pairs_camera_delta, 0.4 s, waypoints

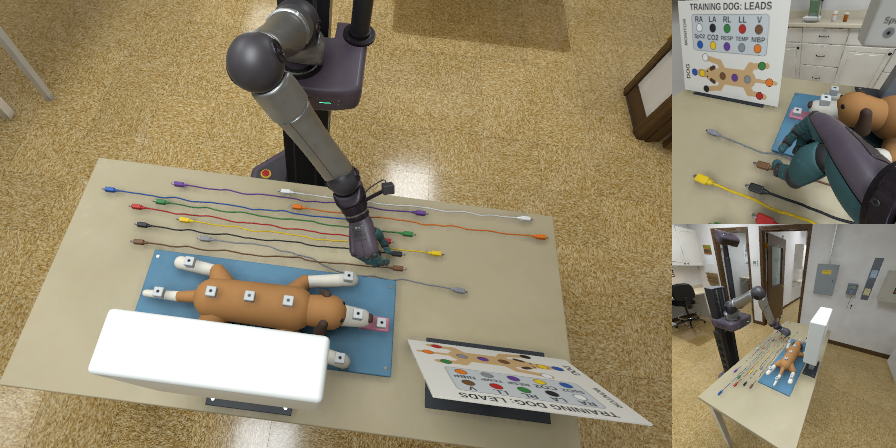R 129 83 1078, 55 44 71, -12 88 -45, 5, tips 16 30 123, 16 58 123, 6 43 73, -10 40 65, -21 39 59. Base. Camera 1079, 5 -44 -90

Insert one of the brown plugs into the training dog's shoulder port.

position x=+7 y=+17 z=+33 rotation rx=+0.7 ry=+0.3 rz=-1.9 grip=+7 thumb thumb_x=-1 thumb_y=-3 thumb_z=+2 index index_x=-1 index_y=+8 index_z=+2 middle middle_x=+0 middle_y=+0 middle_z=+2 ring ring_x=+0 ring_y=+0 ring_z=+1 little little_x=+0 little_y=+0 little_z=+1 | base forward=+0 left=+0 turn_left=+0.0
